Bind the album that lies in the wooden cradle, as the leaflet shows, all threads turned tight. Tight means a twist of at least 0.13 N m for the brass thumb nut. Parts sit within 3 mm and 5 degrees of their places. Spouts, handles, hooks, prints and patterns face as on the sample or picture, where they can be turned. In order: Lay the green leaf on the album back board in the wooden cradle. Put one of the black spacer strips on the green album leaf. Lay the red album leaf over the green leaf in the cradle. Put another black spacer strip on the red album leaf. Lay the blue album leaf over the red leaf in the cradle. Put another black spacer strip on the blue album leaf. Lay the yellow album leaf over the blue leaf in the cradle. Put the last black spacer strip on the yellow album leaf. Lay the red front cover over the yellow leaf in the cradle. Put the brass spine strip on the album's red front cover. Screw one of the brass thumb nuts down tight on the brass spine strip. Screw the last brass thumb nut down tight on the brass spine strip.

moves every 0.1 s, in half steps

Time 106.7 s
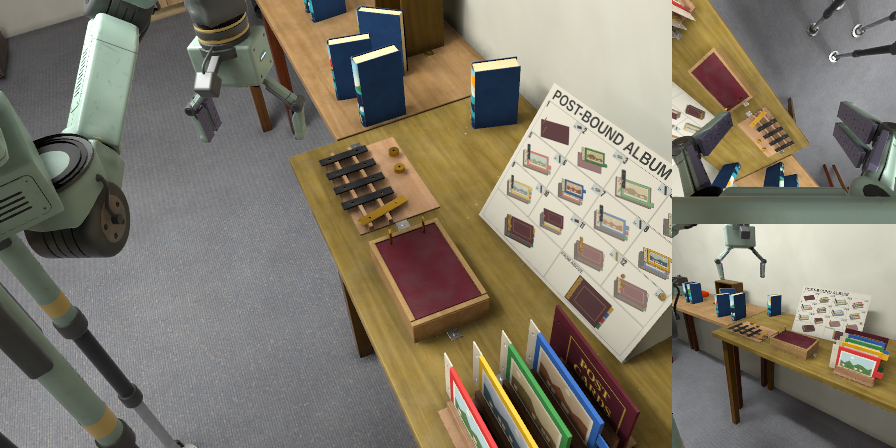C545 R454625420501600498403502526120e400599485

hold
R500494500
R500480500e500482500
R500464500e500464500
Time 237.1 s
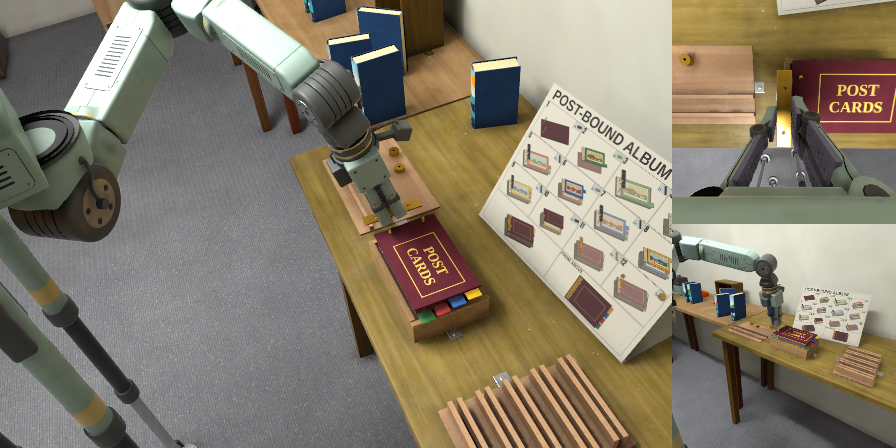C545 R495675430525597508532500405017e416604488

R509502493
R516504486500498500500
R520504482
R518504484
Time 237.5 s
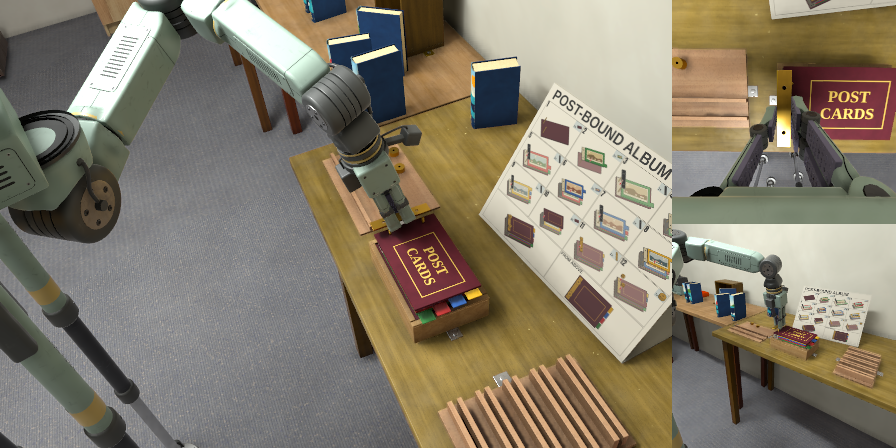C545 R498676427524597508532500405017e420604486

R516504488
R509506493
R504506497
R502506498
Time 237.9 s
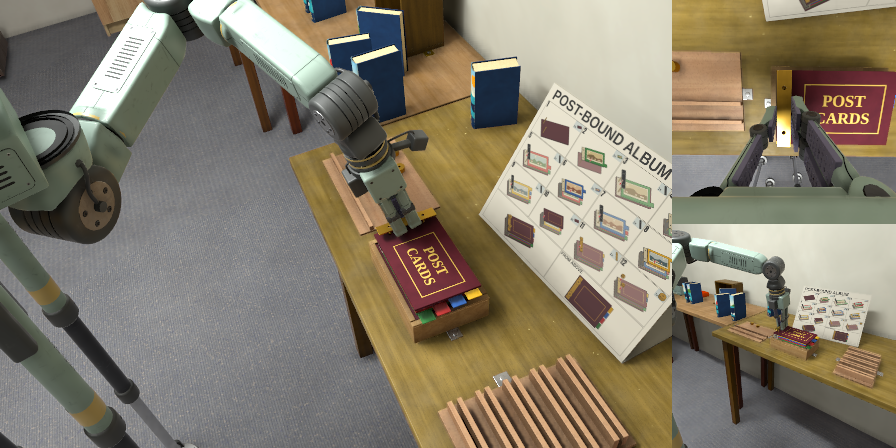C545 R500677425524597508532500405017e423604485

R500506500
R500506500
R500506500
R500506500
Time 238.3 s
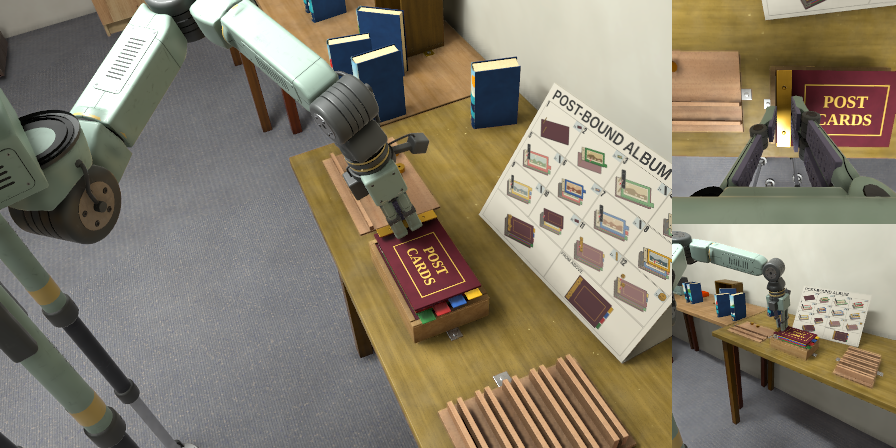C545 R500679425525597508532500405017e423605485

hold
R498502500
hold
hold
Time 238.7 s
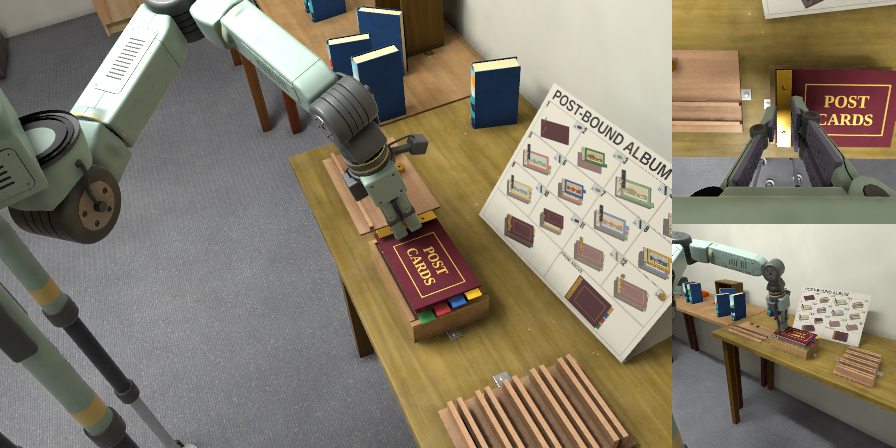C545 R500679425525597508532500405017e423605485

R500502500502500500510
R500502500502500500509
hold
hold
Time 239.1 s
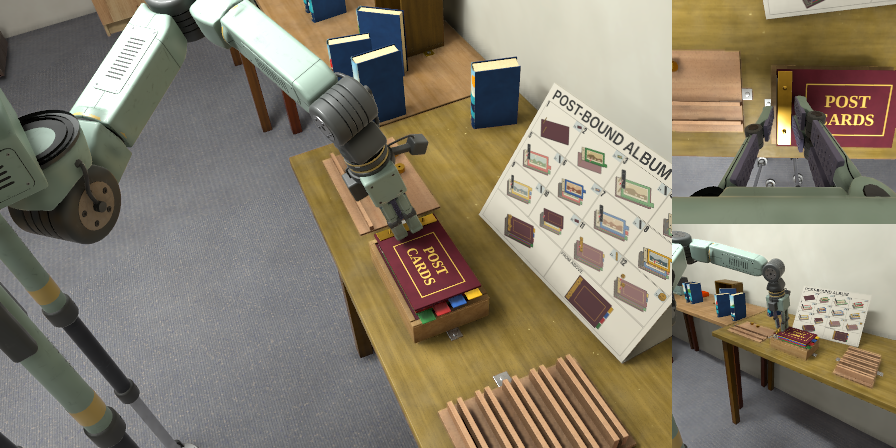C545 R500679425525597509532500405026e423605485

R502494498
R500480498
R500468500e496498501
R500462500e499514506
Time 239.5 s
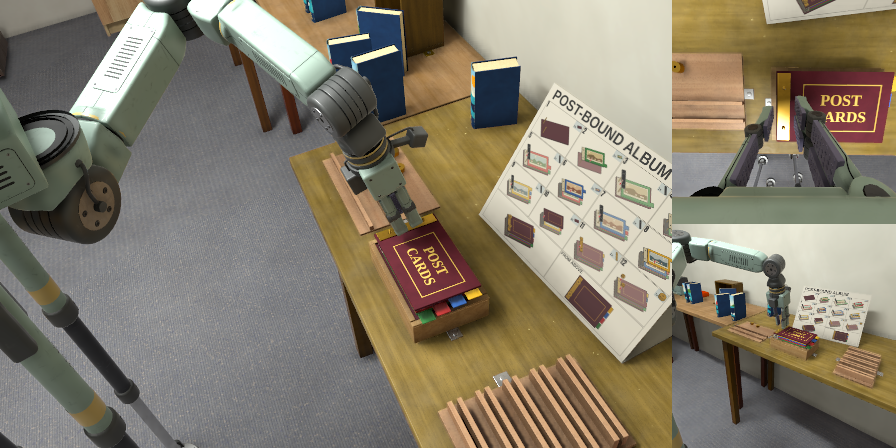C545 R500674425525596509532501405027e423604485

R502470500e501520506
R502484500e501512504
hold
hold
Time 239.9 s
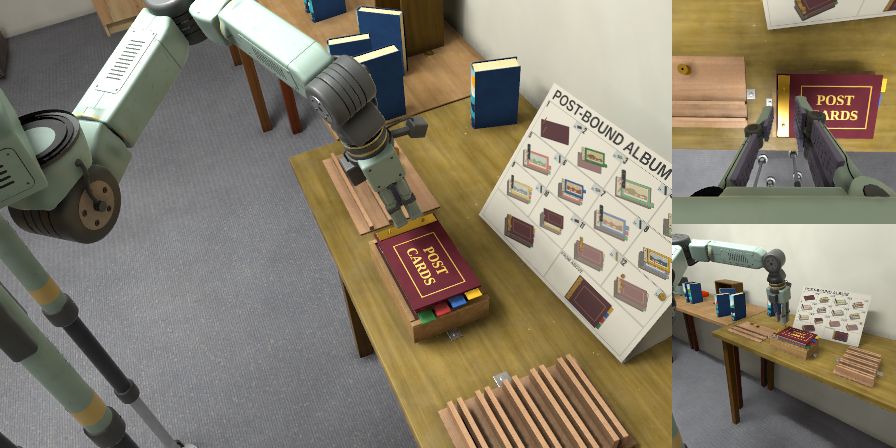C545 R500671425525597509532500405027e423607486

hold
hold
R499500510500498502509
R499500522498498504500
R501500542497496506500
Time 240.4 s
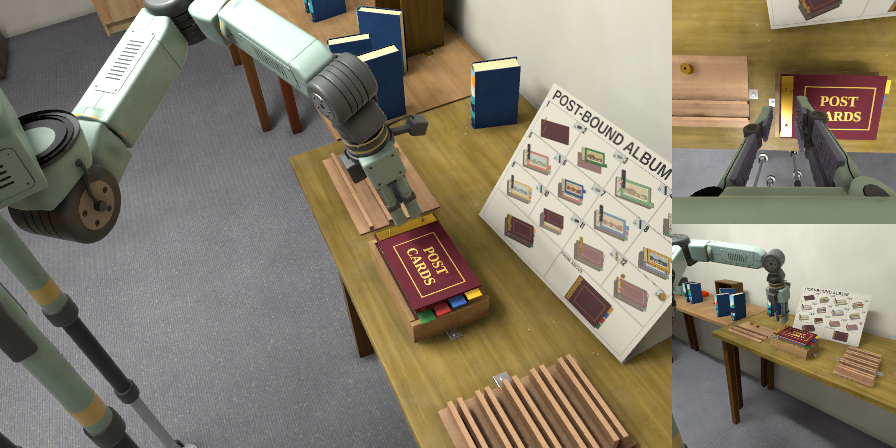C545 R500671427523597508533500406032e422607486

R503500561497494508500
R502504581497494510500
R502510595495492511500
R503514605495492511500
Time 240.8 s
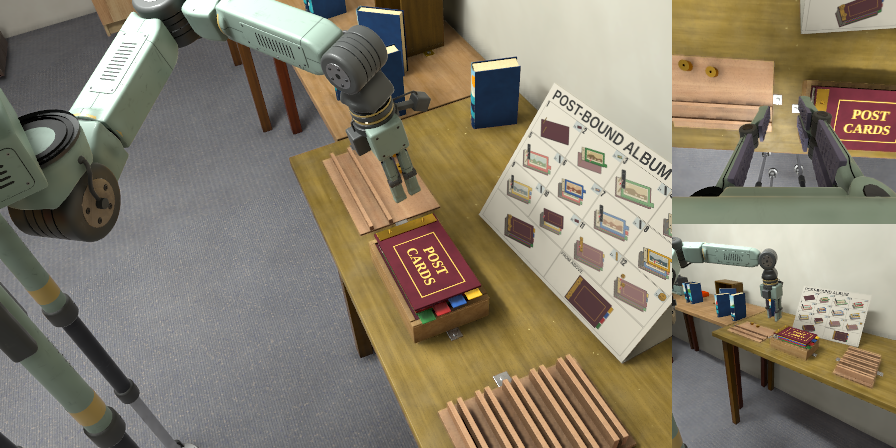C545 R500672444516598506538500407036e415610490

R503518607495492511500
R501526605494490513500
R501534605494490513500
R503536591497492512500
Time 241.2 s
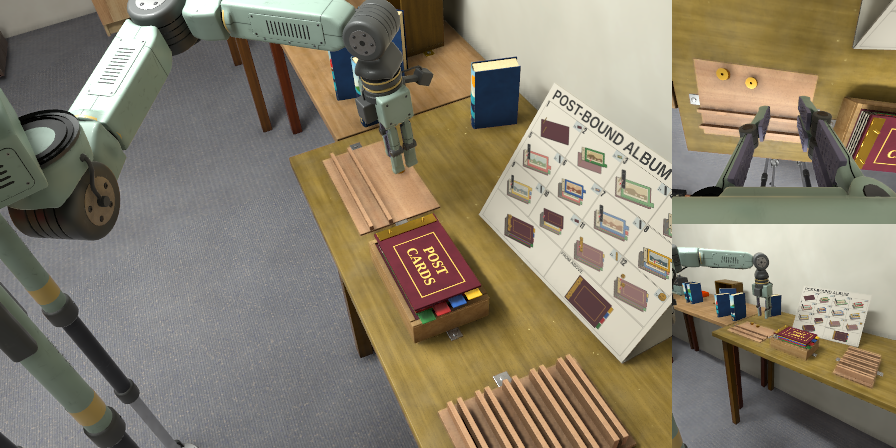C545 R501677466506600502544499410036e411615493

R502538579497494510500
R501534555497494508500
R500530536499496506500
R500518518
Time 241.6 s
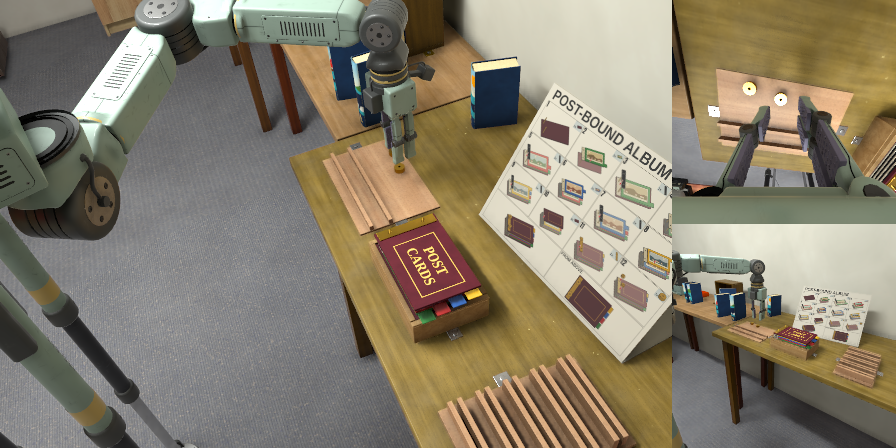C545 R501685479500600500547500412036e412619493

R501508506500498500500
hold
R500500500500500500500
hold
hold
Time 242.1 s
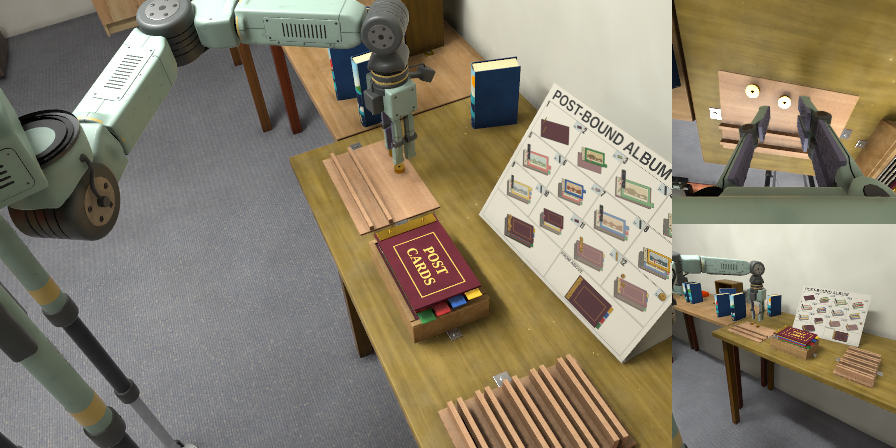C545 R501686480500600500548500412036e412620493

R502508498
R502518498
R500530500
R500536500
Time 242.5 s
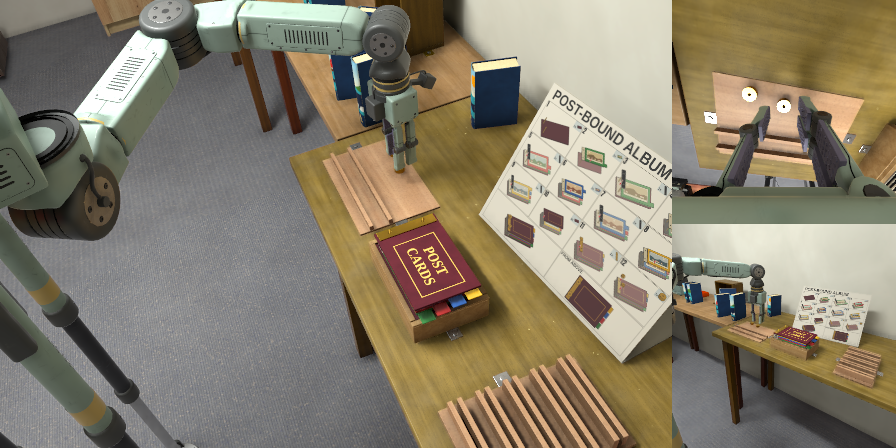C545 R501689480499600500548500412036e412622494

R500536500
R500530500502500498500
R500522500
R500516500
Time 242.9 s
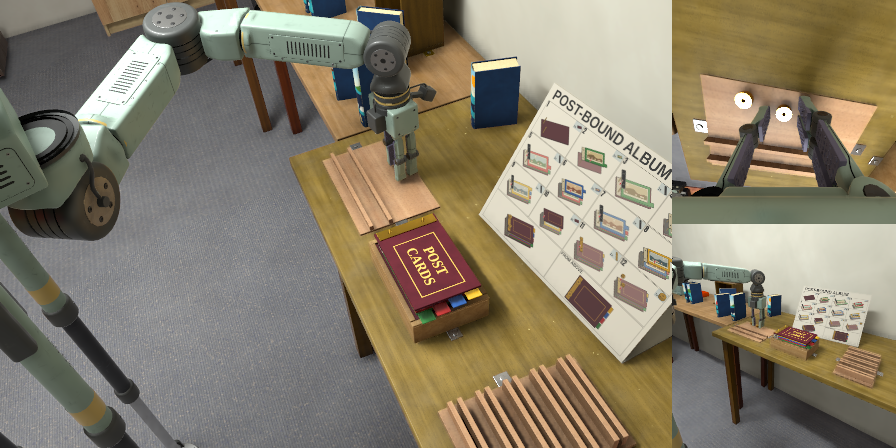C545 R501696480500600501548500412036e412625494

hold
R500502500
R500500500
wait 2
R500500500500500500464
hold
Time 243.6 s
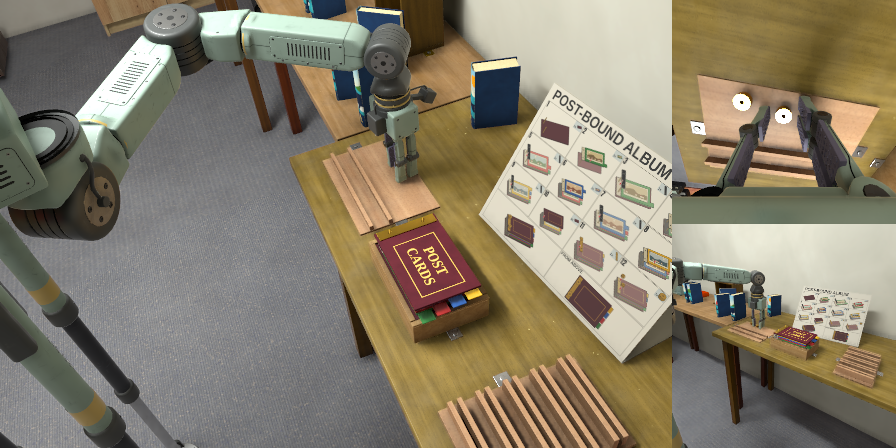C545 R501697480500600501548500412035e412625494

hold
hold
hold
hold
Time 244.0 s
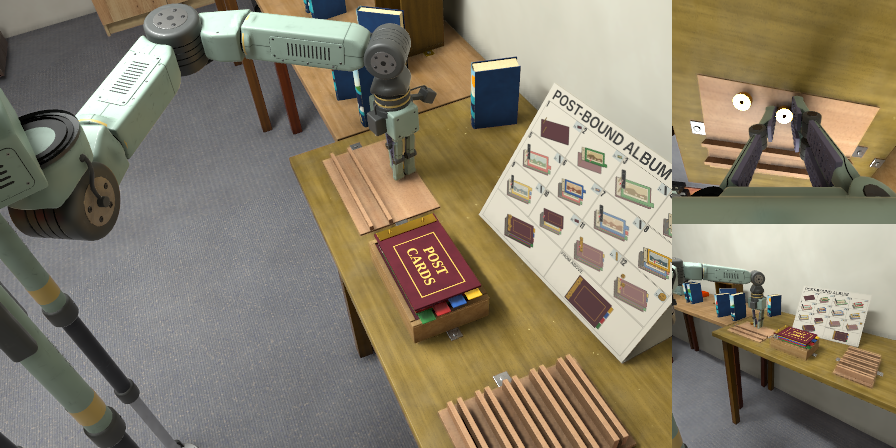C545 R501697480500600501548500412019e412625494

hold
hold
R500494500
R500486500
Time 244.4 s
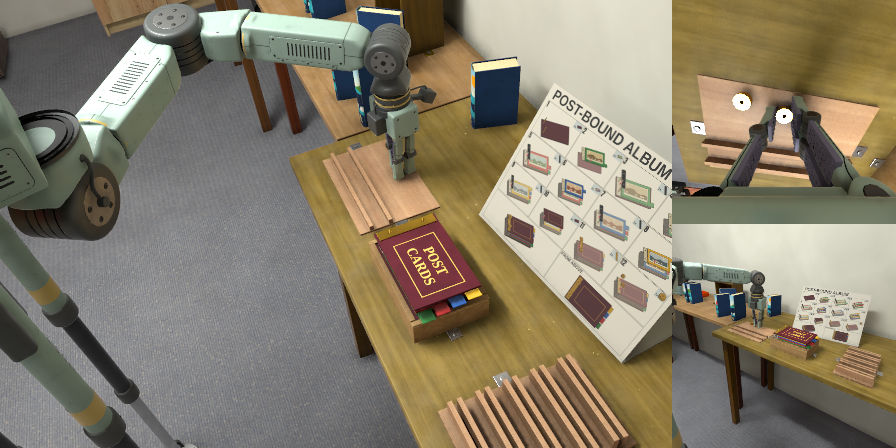C545 R501697480500600501548500412018e412625494

R500472496500492500500
R501458490500478500500
R502442480500460500500
R502430468500442500500
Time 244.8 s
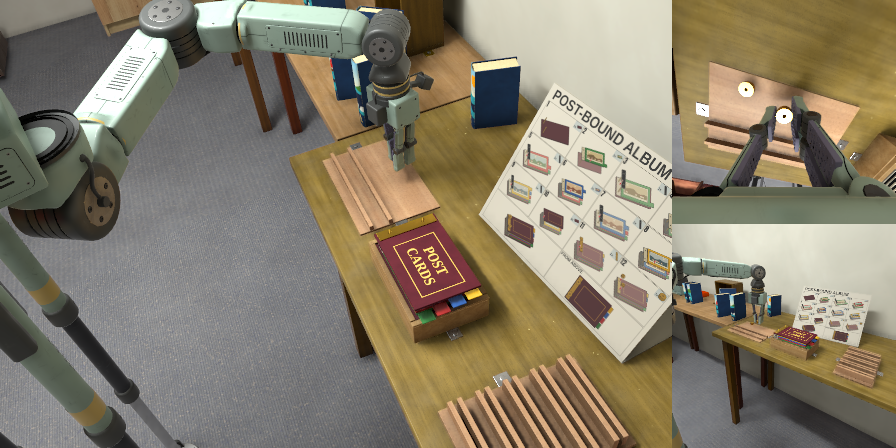C545 R502688478500600501561500421018e413620493

R504428454498432500500
R505432440498430500500e516460486
R507444426500428502500e525462481
R509460412500428502500
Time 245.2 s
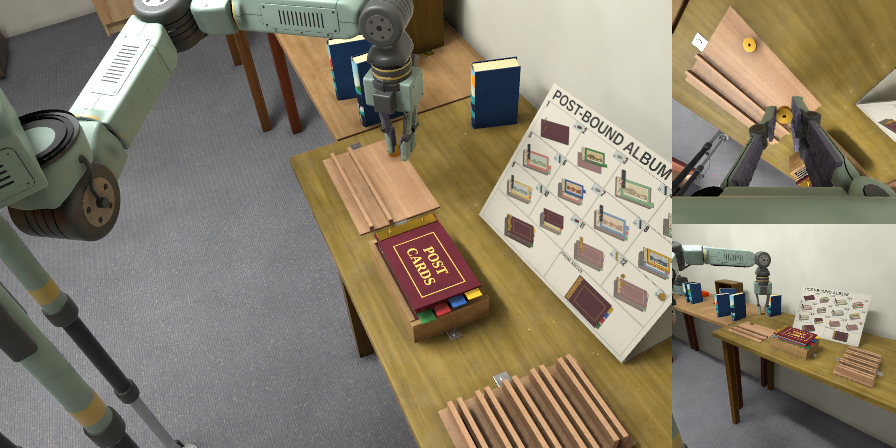C545 R503674466500600500592500461018e416611490

R512476407500428500500
R512490405500428500500
R512502403500426500500
R514510405498428500500
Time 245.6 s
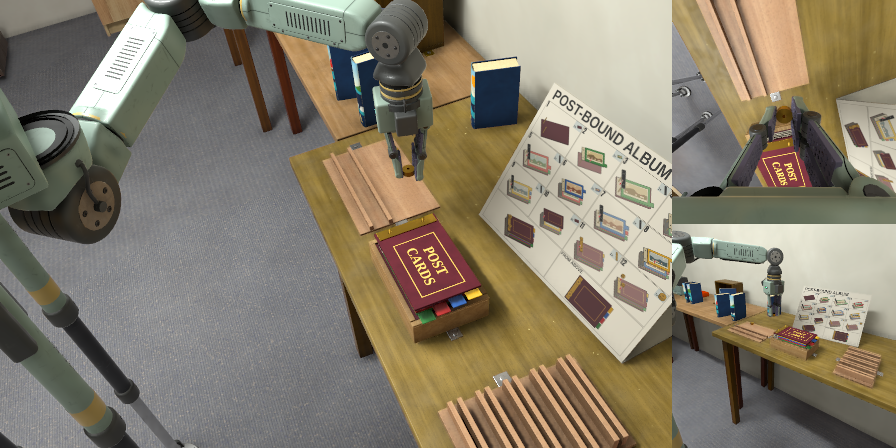C545 R505671446499600501599500512018e424604484

R515514415498430498500
R510516433500438500500
R508514451500452500500
R506510467498468500500
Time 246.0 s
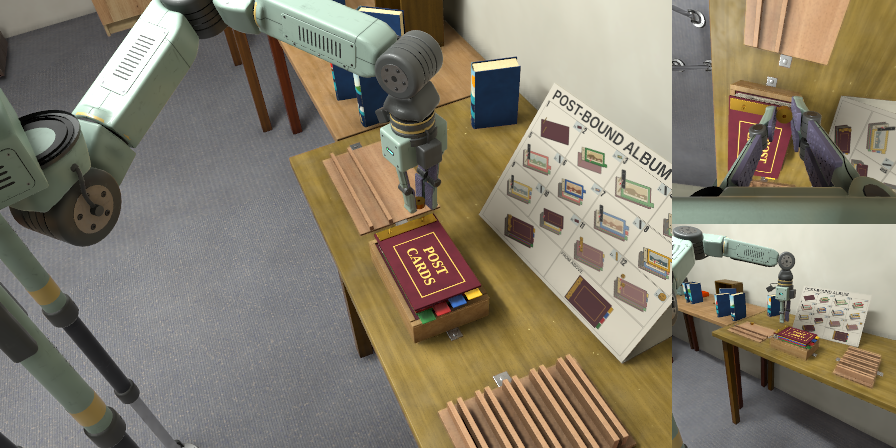C545 R507674430499600501584500554018e432601478

R504506484498482500500
R503502494
hold
R500500500
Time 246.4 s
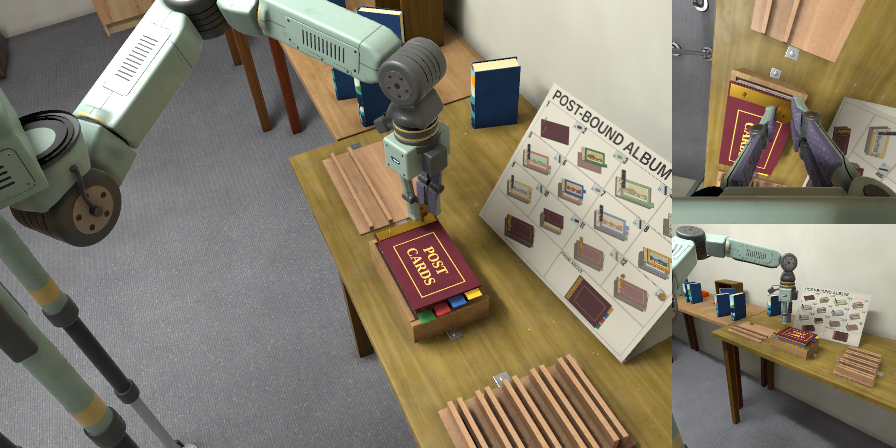C545 R508675428500600500580500560018e433601477

hold
hold
R500502502500496498500
R500504502500492498500
R500504502500492500500
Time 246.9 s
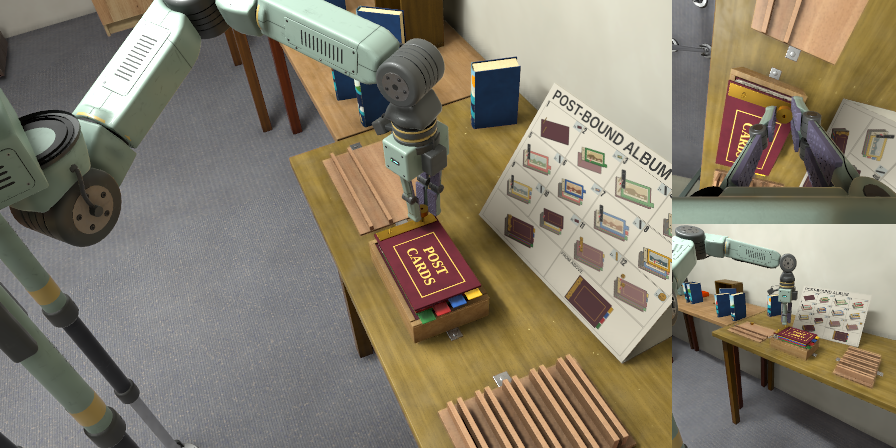C545 R508676428500600500578500563018e433601477

R500506500500494500500
R500508500
R500508500
R500506500
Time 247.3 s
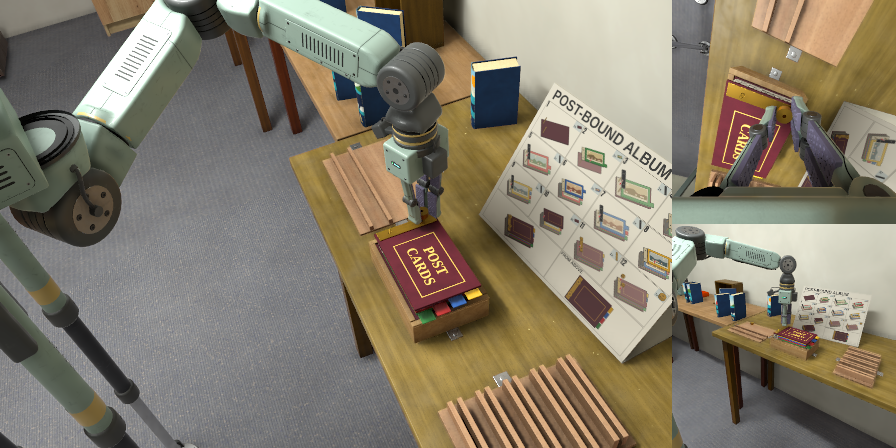C545 R508677429500600500576500565018e433601477

R500506500
R500508500
R500512500
hold
R500514500
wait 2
R500510500
R500506500
R500500500
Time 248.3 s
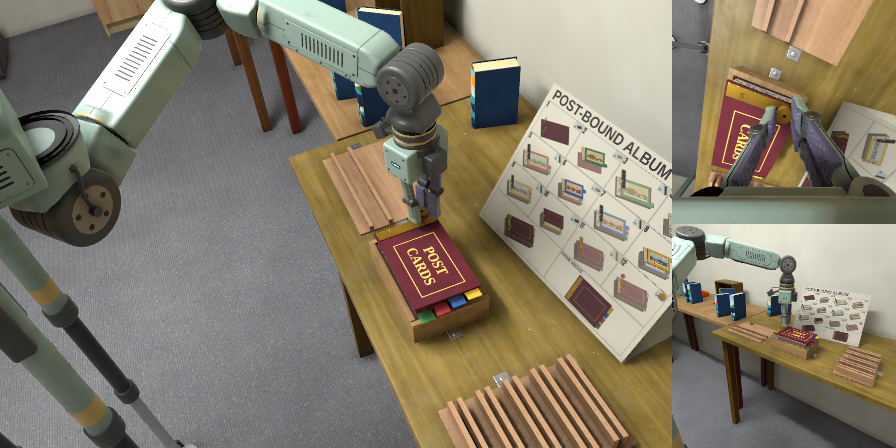C545 R508677429501600500576500565018e433601477

R498494498
hold
hold
R500504500
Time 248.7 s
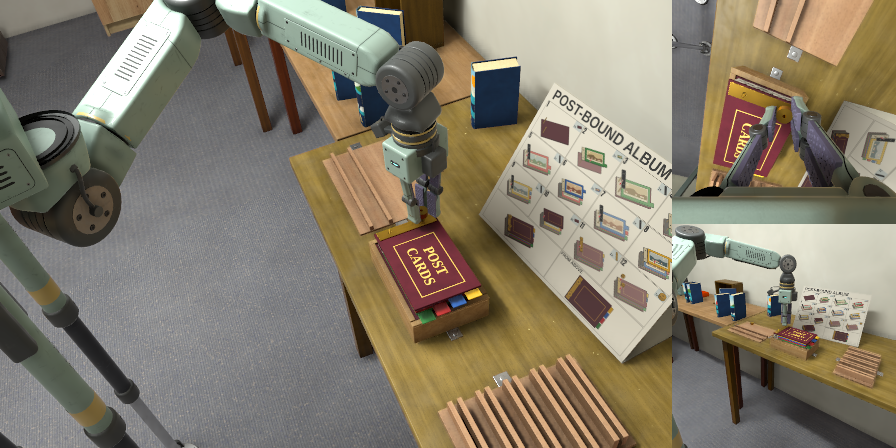C545 R508676428501600500576500565018e433601477

R500506500
R500506500
R500506500
R500508500e504510502
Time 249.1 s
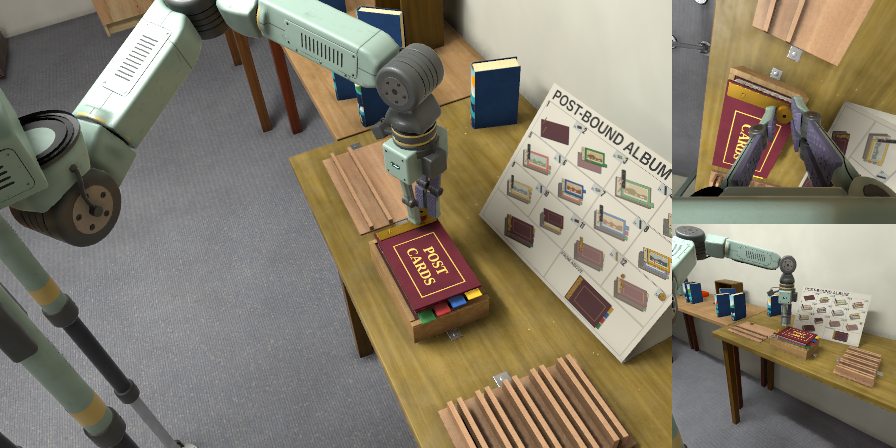C545 R508677428501600500576500565018e433601477

R500512500
hold
R500514500
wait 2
R500510500
R500506500
